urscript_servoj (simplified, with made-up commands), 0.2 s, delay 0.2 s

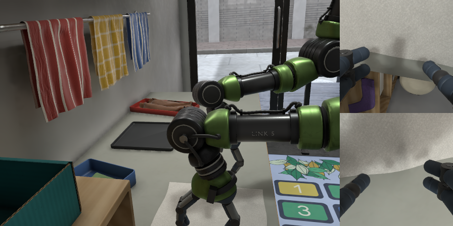R joints -24 11 74 12 -110 27, 471 -37 61, 21 -1 -98, 98 -2 21, 66, tips 0 -42 145, 12 41 146, -12 41 146. L joints -2 6 81 0 -114 0, 477 211 61, 21 0 -98, -98 3 -21, 65, tips 0 42 145, 12 -40 146, -12 -40 146. Torso joints 761. Base. Camera 397 729 515, 24 -91 -33, -97 -24 -6
right: servoj([-0.4205, 0.1971, 1.2895, 0.2108, -1.9182, 0.4731])
right: rq_move(122)
right: set_thumb([0.000, -0.042, 0.145])
right: set_index([0.012, 0.041, 0.146])
right: set_middle([-0.012, 0.041, 0.146])
left: servoj([-0.0271, 0.1059, 1.4058, -0.0014, -1.9965, 0.0007])
left: rq_move(124)
left: set_thumb([0.000, 0.042, 0.145])
left: set_index([0.012, -0.040, 0.146])
left: set_middle([-0.012, -0.040, 0.146])
set_torso([0.761])
set_base([0.000, 0.000, 0.0000])

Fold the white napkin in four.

right: servoj([-0.3873, 0.3346, 0.9843, 0.2510, -1.9003, 0.4257])
right: rq_move(121)
right: set_middle([-0.012, 0.041, 0.147])
left: servoj([-0.0282, 0.2350, 1.1270, 0.0027, -1.9880, -0.0020])
left: set_index([0.012, -0.041, 0.146])
set_base([0.000, 0.000, 0.0001])
